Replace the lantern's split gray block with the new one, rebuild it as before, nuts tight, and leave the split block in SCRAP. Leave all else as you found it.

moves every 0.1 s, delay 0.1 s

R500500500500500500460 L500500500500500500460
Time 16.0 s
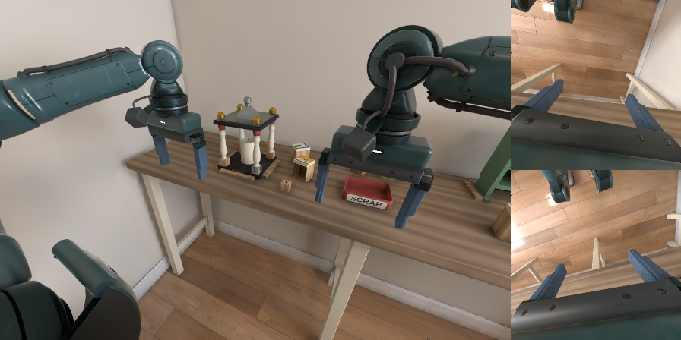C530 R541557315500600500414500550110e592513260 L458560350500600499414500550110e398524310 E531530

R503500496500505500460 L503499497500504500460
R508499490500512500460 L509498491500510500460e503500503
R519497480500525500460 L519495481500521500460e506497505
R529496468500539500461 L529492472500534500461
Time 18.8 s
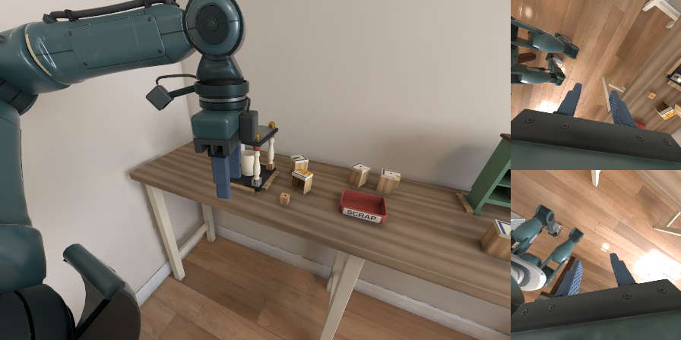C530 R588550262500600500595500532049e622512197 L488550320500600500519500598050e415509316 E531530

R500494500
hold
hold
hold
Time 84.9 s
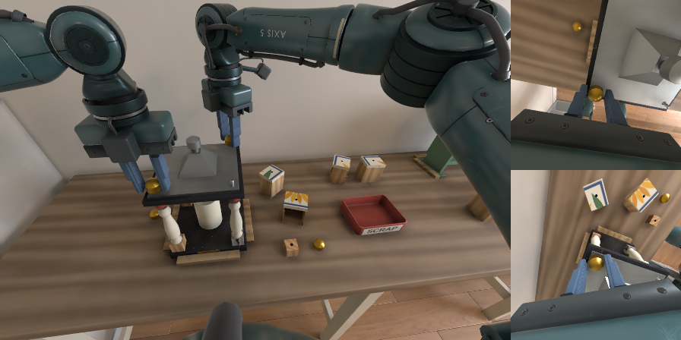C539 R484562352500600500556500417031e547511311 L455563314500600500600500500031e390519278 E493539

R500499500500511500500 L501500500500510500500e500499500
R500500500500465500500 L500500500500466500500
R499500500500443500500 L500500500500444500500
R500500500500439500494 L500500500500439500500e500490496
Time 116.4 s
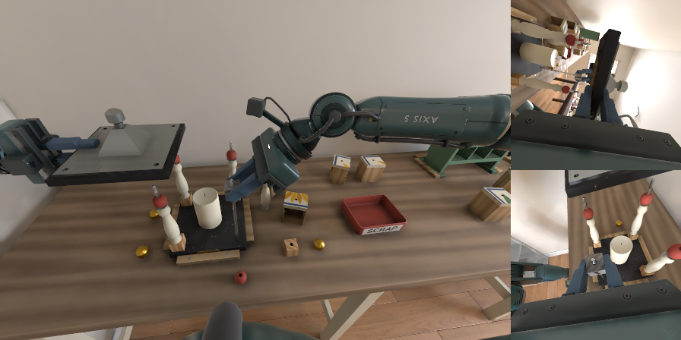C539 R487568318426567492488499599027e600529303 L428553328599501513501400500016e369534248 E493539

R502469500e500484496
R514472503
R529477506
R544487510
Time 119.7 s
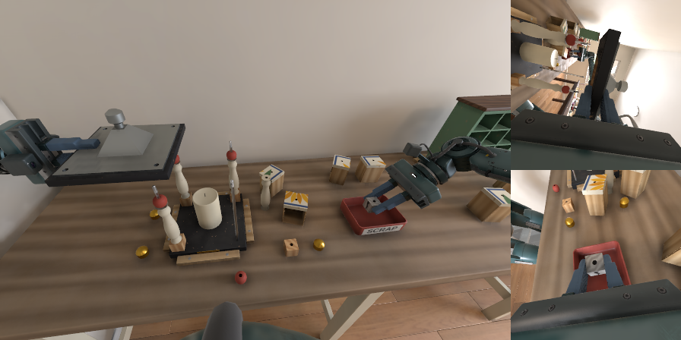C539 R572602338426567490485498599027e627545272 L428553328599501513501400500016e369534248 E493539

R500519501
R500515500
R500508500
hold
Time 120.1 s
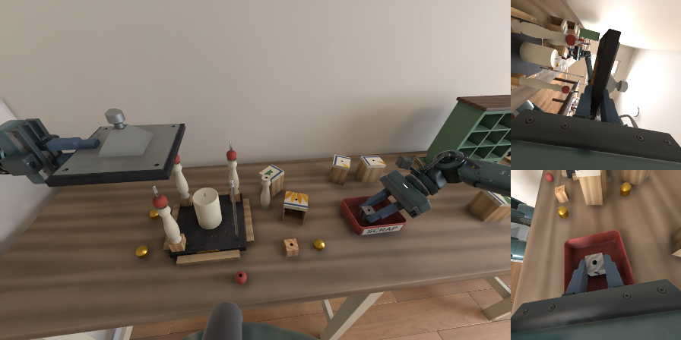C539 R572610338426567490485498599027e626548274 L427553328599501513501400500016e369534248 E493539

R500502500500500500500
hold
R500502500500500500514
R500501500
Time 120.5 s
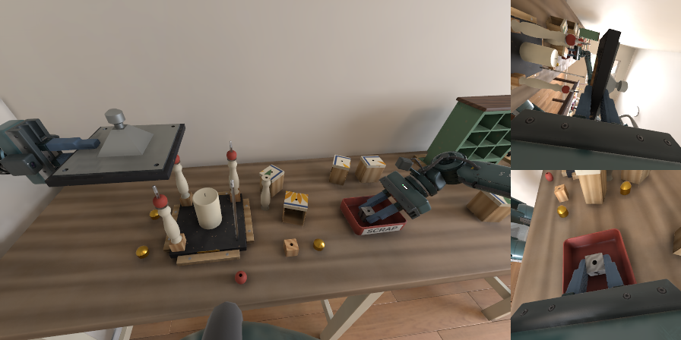C539 R572611338426567490485498599028e626548275 L428553328599501513501400500016e369534248 E493539

R500497500
R500492500
R500487500
R500476500
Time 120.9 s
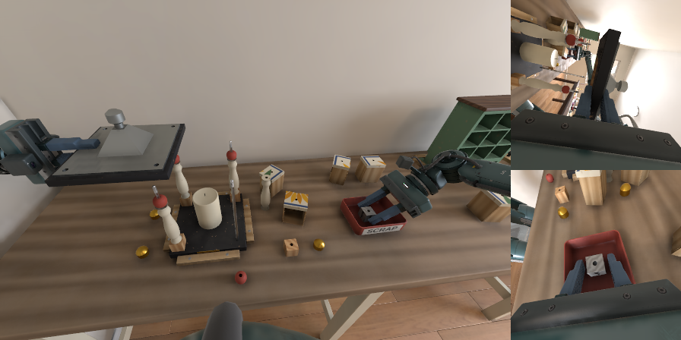C539 R572609338426567490485499599041e626547274 L428553328599501513501400500016e369534248 E493539

R497468498500501500504
R479479488
R461495479500502500500
R451503474500503500500
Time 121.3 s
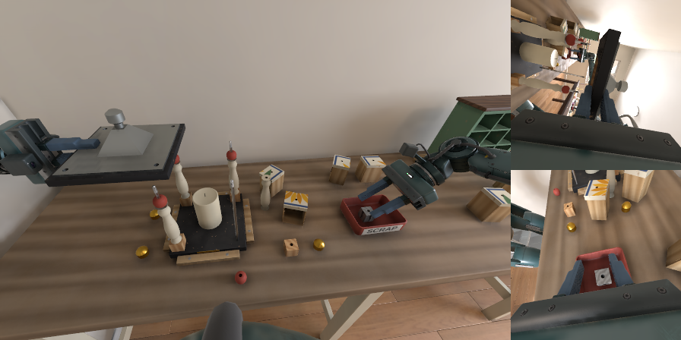C539 R569600336426567491486498599045e628545270 L428553328599501513501400500016e369534248 E493539

R451503473500503500500
R450503473500503501500e502497498
R451504474500503501500
R453503475500503500500
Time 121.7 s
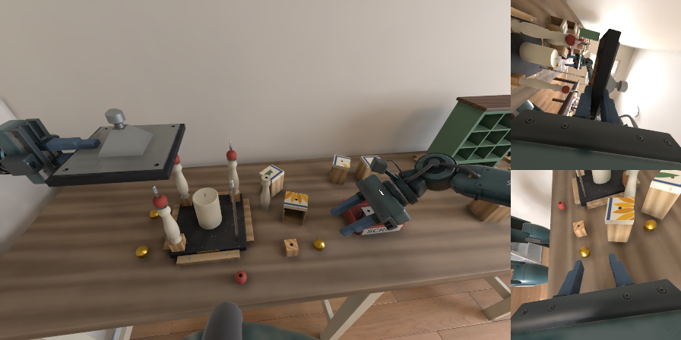C539 R545602323426567494491498600045e629545268 L428553328599501513501400500016e369534248 E493539

R458504476500503500500
R469502483
R481501490
R491501495500501500500
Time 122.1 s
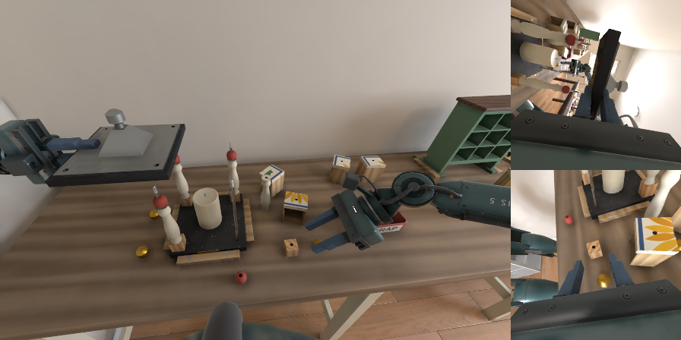C539 R529603315425567497494498600045e627545271 L428553328599501513501400500016e369534248 E493539

hold
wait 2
R500500500
hold
R497502500500500500497
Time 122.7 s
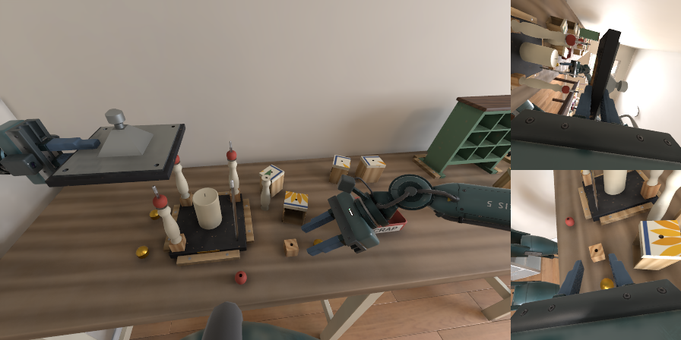C539 R528603314425567498495498600045e627546272 L428553328599501513501400500016e369534248 E493539

R493507500
R488513500
R482517499
R482517499e488505520
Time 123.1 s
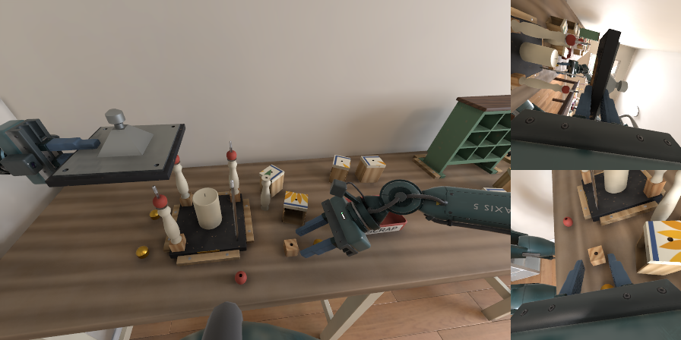C539 R524607314426567498495498600042e625547275 L428553328599501513501400500016e369534248 E493539

R485514500e490502517
R491509500500500501500
R496504499
hold
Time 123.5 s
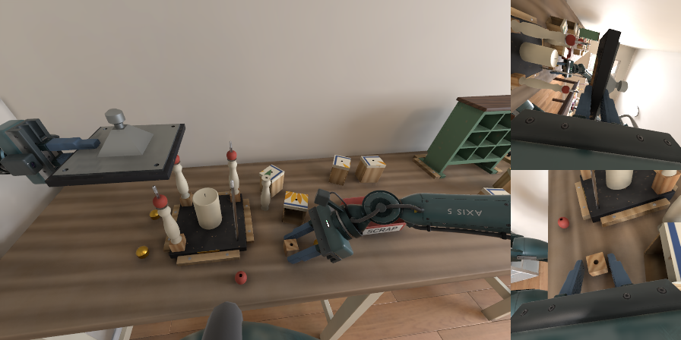C539 R518612313425566497495499600042e621548282 L428553328599501513501400500016e369534248 E493539

hold
R500500500500500500479
hold
hold
hold
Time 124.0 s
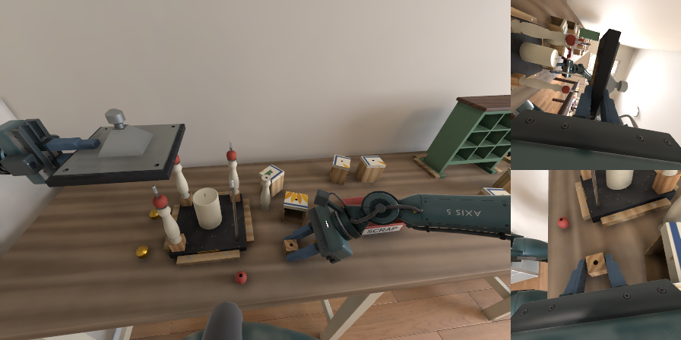C539 R518612313425566497495499600028e621549282 L427553328599501513501400500016e369534248 E493539

hold
R501500500500500500493
R501500500500500500504
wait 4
R500491500
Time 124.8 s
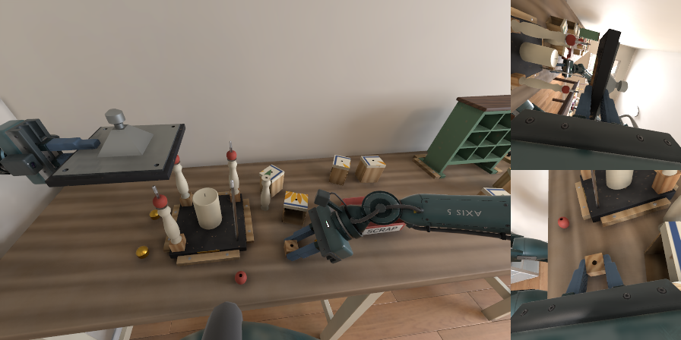C539 R518612314425566497495499600027e621549282 L428553328599501513501400500016e369534248 E493539

R500480500
R499464500500499499500
R499451500500498499500
R500443500500498500500
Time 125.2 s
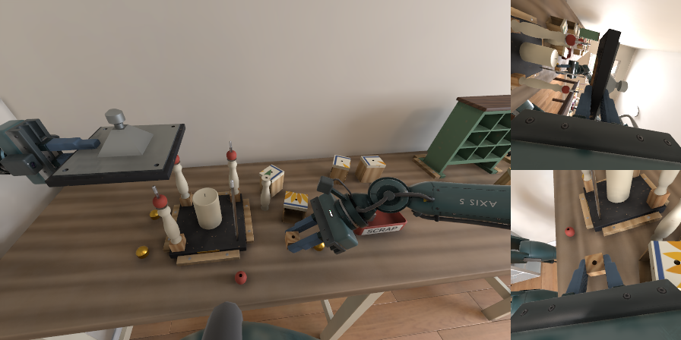C539 R518601314426567497494499600027e622546280 L428553328599501513501400500016e369534248 E493539

R500440499500498501500
R499439499500498500500e501482497
R497439500500497500500e497481503 Le500498500
R489442503e490480513
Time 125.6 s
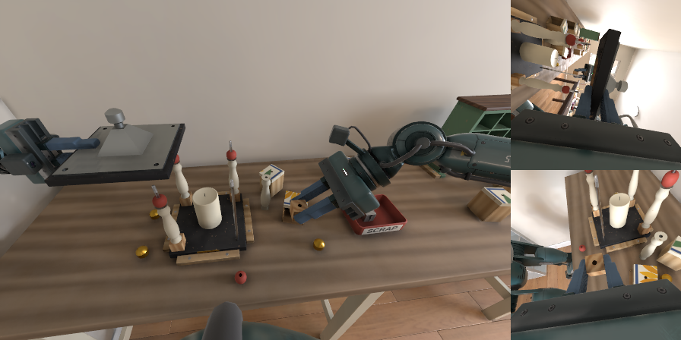C539 R518578313426567495492498600027e624539278 L428553328599501513501400500016e369534248 E493539

R479448507499498501500
R464466511500497500500
R454485514500498500500
R461497512500499501500
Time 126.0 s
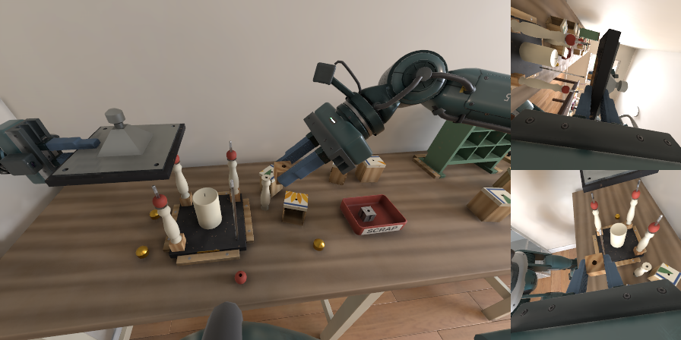C539 R509557316426567492488499599027e617530287 L428553328599501513501400500016e369534248 E493539

R475500508
R489500504
R496500501500500500500
hold
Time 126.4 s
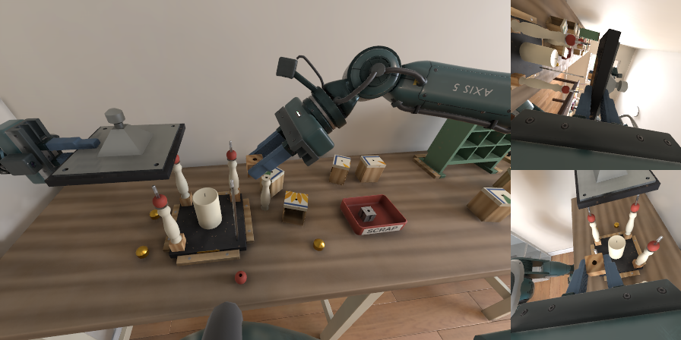C539 R497556319426566491487499599027e608528297 L428553328599501513501400500016e369534248 E493539

hold
R495502500
R489504499
R484505498
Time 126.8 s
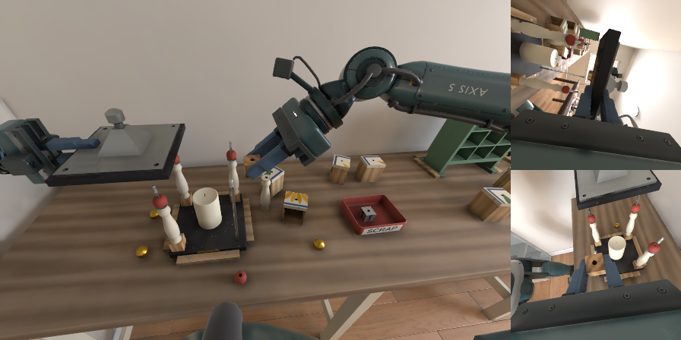C539 R495556319426566491487499599027e607528297 L427553328599501513501400500016e369534248 E493539

R481505497e488494509
R483505497
R486503498
R492502499
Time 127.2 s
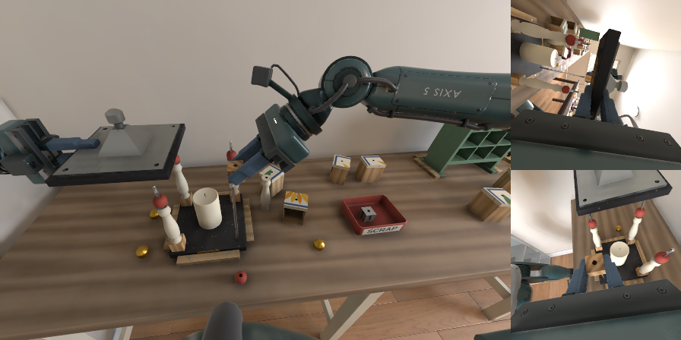C539 R488559318426567491487499599027e602526301 L428553328599501513501400500016e369534248 E493539

hold
R500503499
R501505499
R500504500
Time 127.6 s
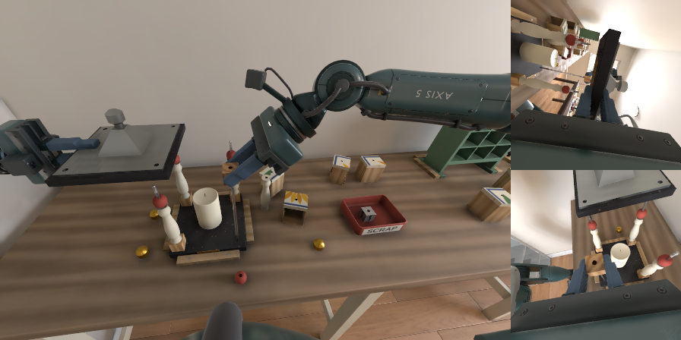C539 R486559318426566491487499599027e600526302 L428553328599501513501400500016e369534248 E493539

hold
hold
hold
R501504500
R501508500
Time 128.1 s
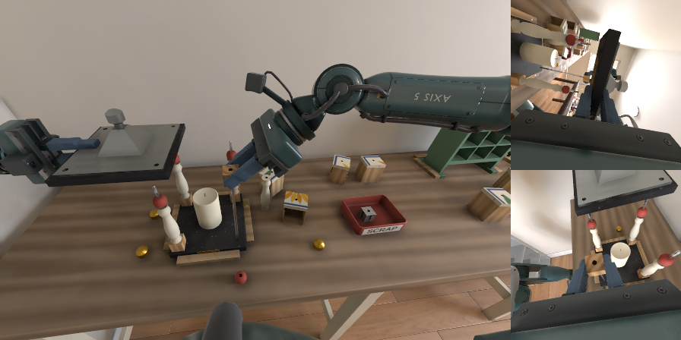C539 R486560318426566491487499599027e600526302 L428553328599501513501400500016e369534248 E493539

R500508499
R500507499
hold
hold
